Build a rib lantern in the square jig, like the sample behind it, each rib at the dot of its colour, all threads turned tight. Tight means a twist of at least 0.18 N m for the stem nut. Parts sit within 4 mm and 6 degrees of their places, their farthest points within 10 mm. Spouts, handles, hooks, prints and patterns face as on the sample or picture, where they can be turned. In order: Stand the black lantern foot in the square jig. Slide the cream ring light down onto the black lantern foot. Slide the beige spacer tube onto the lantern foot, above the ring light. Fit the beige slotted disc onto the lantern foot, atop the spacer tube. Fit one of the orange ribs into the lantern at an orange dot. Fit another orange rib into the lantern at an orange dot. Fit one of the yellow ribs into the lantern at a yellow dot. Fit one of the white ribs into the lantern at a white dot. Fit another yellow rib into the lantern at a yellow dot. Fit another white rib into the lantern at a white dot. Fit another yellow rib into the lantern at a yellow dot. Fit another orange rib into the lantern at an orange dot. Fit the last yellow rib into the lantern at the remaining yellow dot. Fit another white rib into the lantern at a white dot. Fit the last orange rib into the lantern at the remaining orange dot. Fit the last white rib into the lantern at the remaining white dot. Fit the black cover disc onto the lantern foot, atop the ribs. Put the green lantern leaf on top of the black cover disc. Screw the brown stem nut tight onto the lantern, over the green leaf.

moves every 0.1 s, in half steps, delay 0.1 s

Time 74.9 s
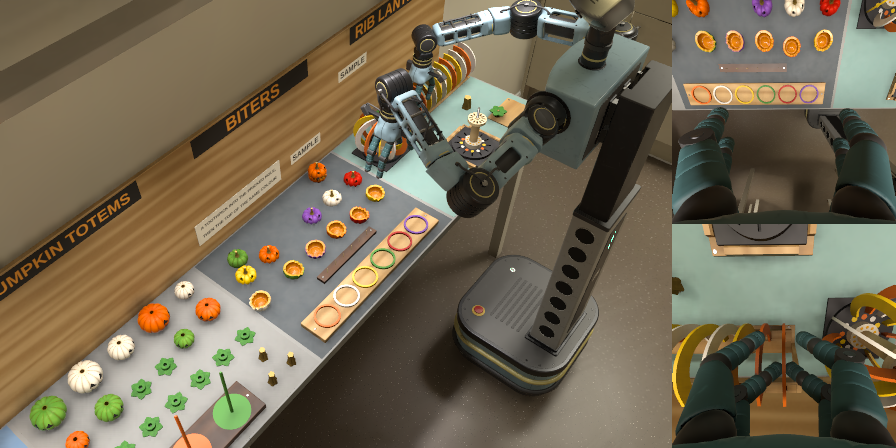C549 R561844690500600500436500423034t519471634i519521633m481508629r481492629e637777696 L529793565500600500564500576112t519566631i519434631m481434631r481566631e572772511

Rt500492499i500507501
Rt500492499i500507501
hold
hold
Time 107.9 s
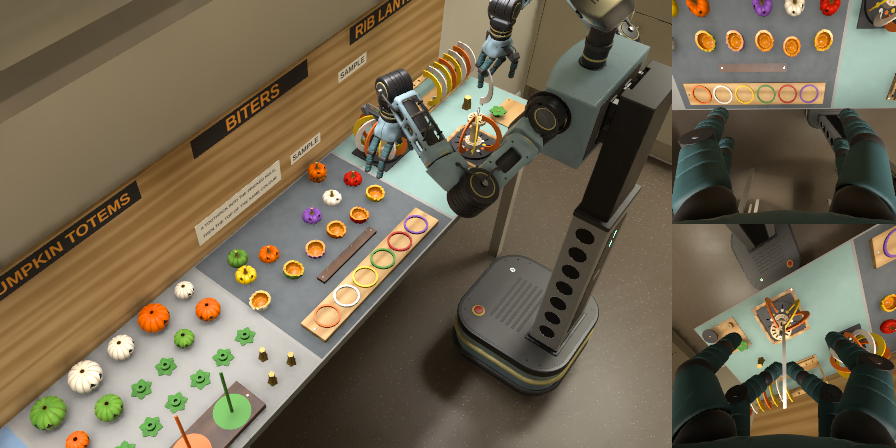C549 R609797651500600500408500460087t519448631i519551631m481508630r481492629e660744709 L529793565500600500564500576112t519566631i519434631m481434631r481566631e572772511

R521626469497508497500e470538499
R513646484e467554501
R509648492497502500500e469560500
R506632495
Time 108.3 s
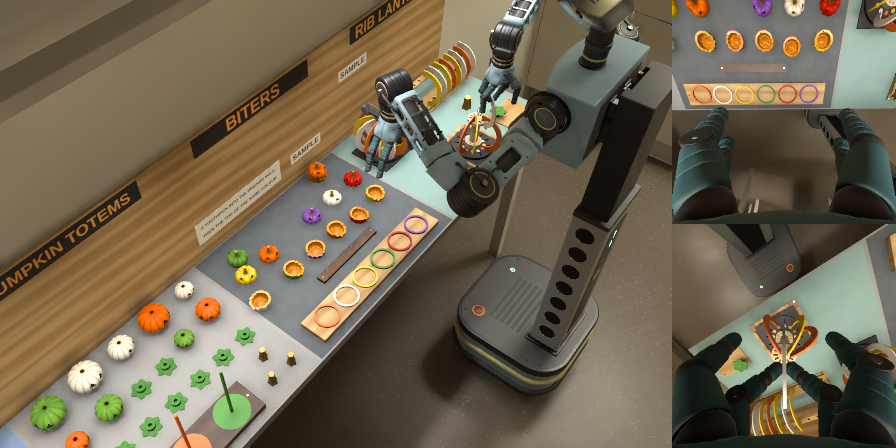C549 R612818646502600499406501465087t519448631i519551631m481508630r481492629e655749708 L529793565500600500564500576112t519566631i519434631m481434631r481566631e572772511

R506612498
R506582498
R504558499
R503532500
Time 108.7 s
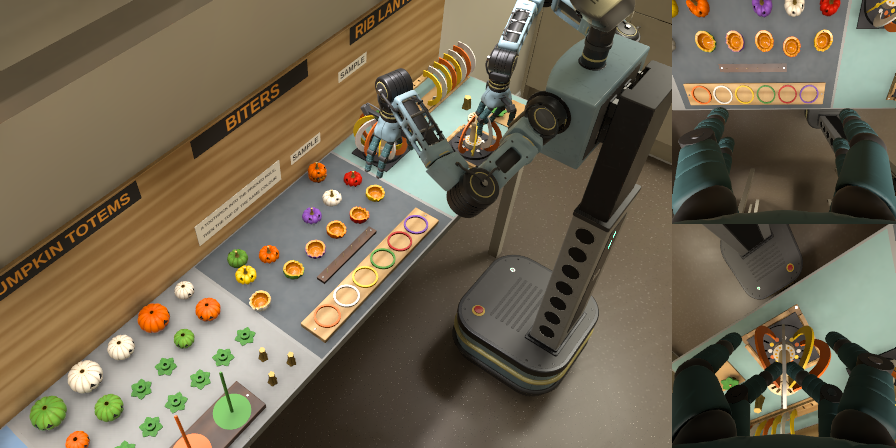C549 R612836645501600498406501465087t519448631i519551631m481508630r481492629e651758708 L529793565500600500564500576112t519566631i519434631m481434631r481566631e572772511

R503514500
hold
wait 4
R503502500
R503506500500500503500
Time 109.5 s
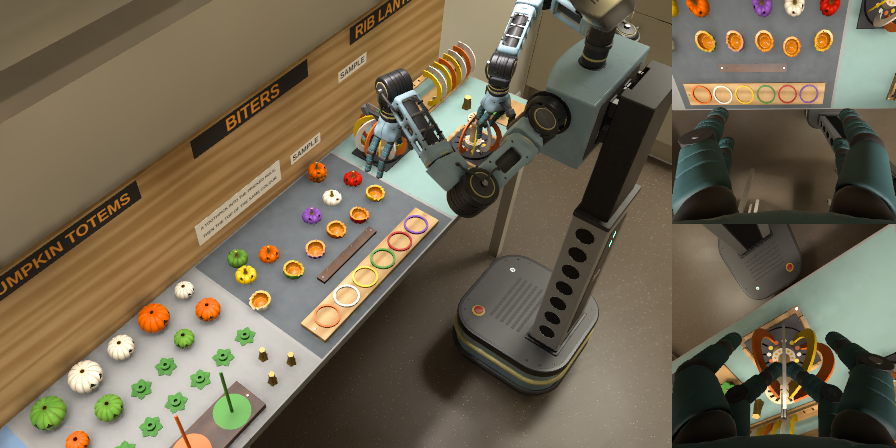C549 R612839645501600498406500465087t519448631i519551631m481508630r481492629e650760708 L529793565500600500564500576112t519566631i519434631m481434631r481566631e572772511

R503510500
R504510502
R503512500
R503512500
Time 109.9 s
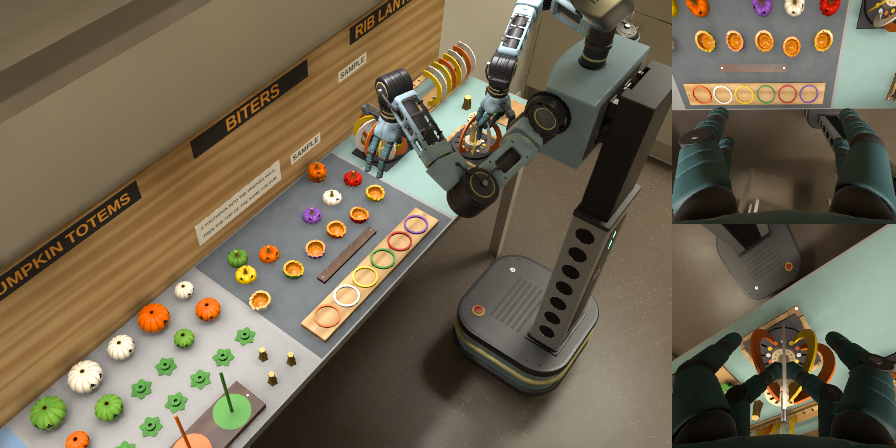C549 R612840645500600498406499465087t519448631i519551631m481508630r481492629e650761708 L529793565500600500564500576112t519566631i519434631m481434631r481566631e572772511

R503512500
R503512500
hold
R503506500
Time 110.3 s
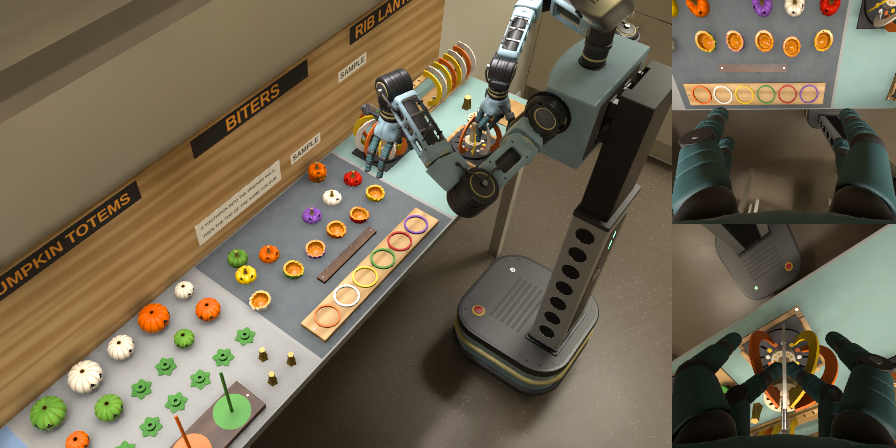C549 R612842645500600498406499465087t519448631i519551631m481508630r481492629e650762708 L529793565500600500564500576112t519566631i519434631m481434631r481566631e572772511

hold
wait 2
Rm500503500r500497500
hold
hold
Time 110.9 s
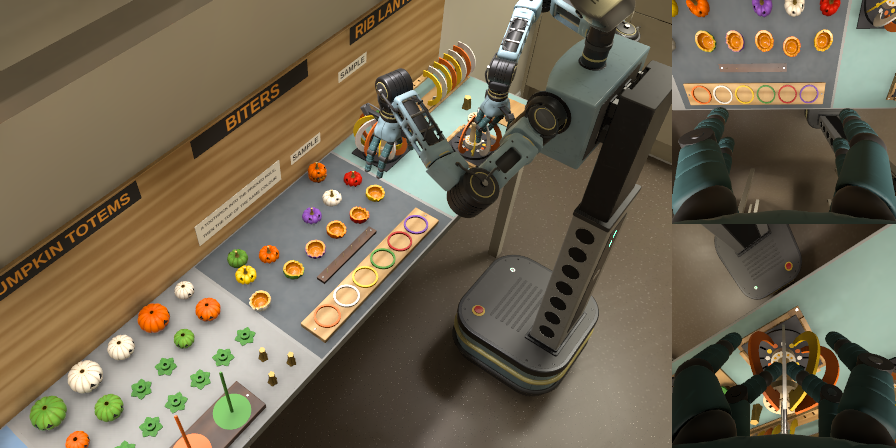C549 R612843645500600498406499465087t519448631i519551631m481509630r481492629e650762708 L529793565500600500564500576112t519566631i519434631m481434631r481566631e572772511

Rm500503500r500497500
Rm500502501r500498501
hold
Rr500500501
Rm500500501r500500501
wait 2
R503476500
R503452503
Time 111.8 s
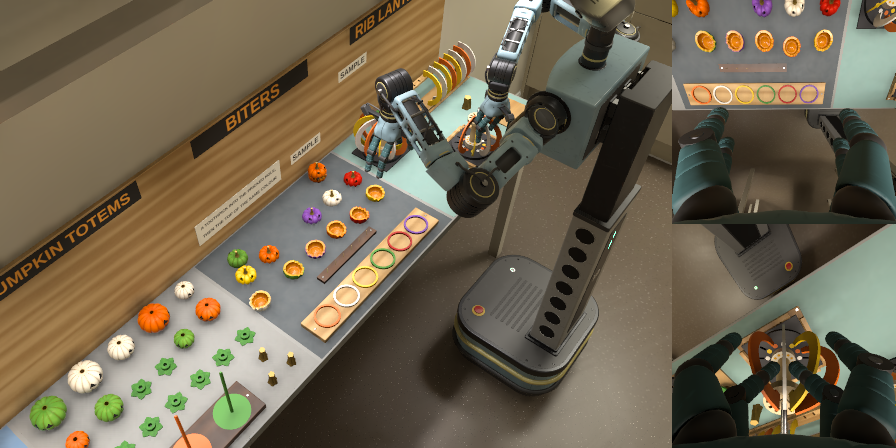C549 R612843645500600498406499465087t519448631i519551631m481513631r481488631e650762708 L529793565500600500564500576112t519566631i519434631m481434631r481566631e572772511

R497416515501498502500e525454508
R487394532500494500500
R473386562500486500500
R461392588500480500500
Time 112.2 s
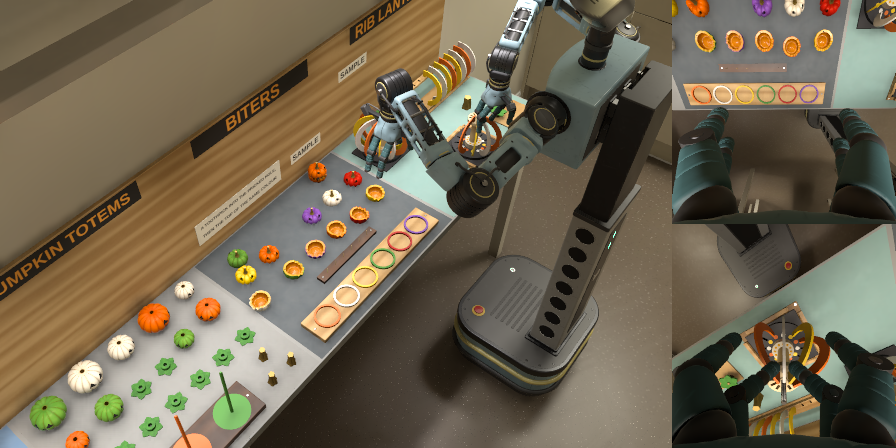C549 R612832647499600499407499464087t519448631i519551631m481513631r481488631e653756709 L529793565500600500564500576112t519566631i519434631m481434631r481566631e572772511

R452408611502476499500
R445422624502472499500
R440438631503470500500e530494514
R439448635503470500500e516496507
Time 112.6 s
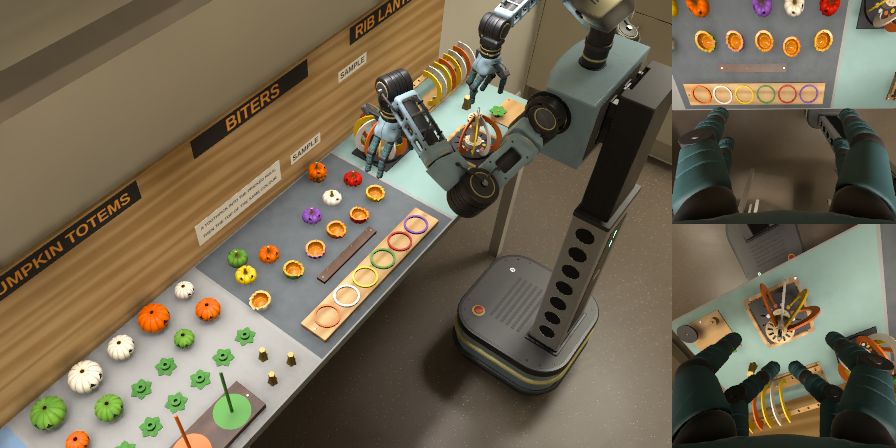C549 R604815663500600498412499453087t519448631i519551631m481513631r481488631e662753714 L529793565500600500564500576112t519566631i519434631m481434631r481566631e572772511

R438458638503470500500e505500503
R438464641503470500500e493504498
R438472644503468500500e482508494
R438482641504468502500e473510489
